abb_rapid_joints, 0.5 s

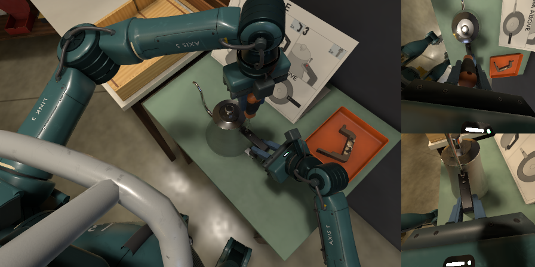R joints 12 30 -22 114 -115 67 -36, 438 -81 122, 30 73 -61, 92 -38 0, 22. L joints 96 7 -80 79 -85 101 118, 458 -33 309, -1 -1 -100, 70 -71 0, 31. Torso joints 406. Base. Camera 181 -96 782, 32 26 -91, 42 -90 -11
T_ROB_R: MoveAbsJ [12.4,30.1,-22.4,113.5,-115.4,66.7,-36.0], vmax, fine, tool0;
T_ROB_R: g_MoveTo 21.5;
T_ROB_L: MoveAbsJ [95.6,6.8,-79.9,79.4,-85.4,101.1,118.3], vmax, fine, tool0;
T_ROB_L: g_MoveTo 31.4;
Set_torso [406.1];
Set_base [0.0,0.0,0.0];

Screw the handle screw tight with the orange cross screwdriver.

T_ROB_R: MoveAbsJ [12.6,30.2,-22.2,113.8,-115.3,67.0,-35.7], vmax, fine, tool0;
T_ROB_R: g_MoveTo 0.1;
T_ROB_L: MoveAbsJ [97.1,7.4,-81.7,80.3,-84.6,100.5,51.6], vmax, fine, tool0;
T_ROB_L: g_MoveTo 1.1;
Set_torso [403.8];
Set_base [0.0,0.1,0.0];
